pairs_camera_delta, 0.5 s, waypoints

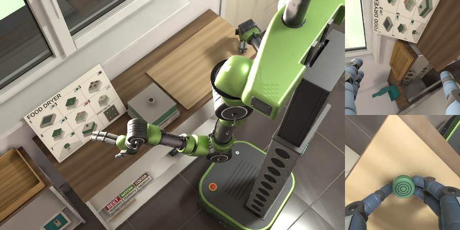R 381 -378 2176, 5 48 87, -2 88 -48, 31, tips 0 -24 146, 12 24 147, -12 24 147. L -264 127 1595, -79 11 60, 53 61 59, 126, tips 0 75 145, 12 -74 147, -12 -74 147. Camera 1763, -5 -49 -87

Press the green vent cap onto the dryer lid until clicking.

R: position x=+0 y=+2 z=+2 rotation rx=-0.1 ry=+0.0 rz=+0.0 grip=-19 thumb thumb_x=+0 thumb_y=+29 thumb_z=-14 index index_x=+0 index_y=-23 index_z=-9 middle middle_x=+0 middle_y=-24 middle_z=-9 | L: position x=+0 y=+0 z=+0
